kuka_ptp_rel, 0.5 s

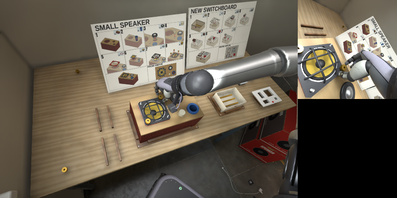R joints 146 78 23 131 -126 -61 76, 437 -258 143, -2 0 -100, 96 -26 -2, 15, tips 13 21 105, 12 61 106, 5 36 63, -8 34 56. Torso joints 803. Base. Camera 338 49 630, 23 -47 -85, -82 -56 9

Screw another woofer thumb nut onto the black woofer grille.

PTP_REL {A1 3.01, A2 4.84, A3 -1.42, A4 -1.55, A5 4.78, A6 2.79, A7 -14.99}
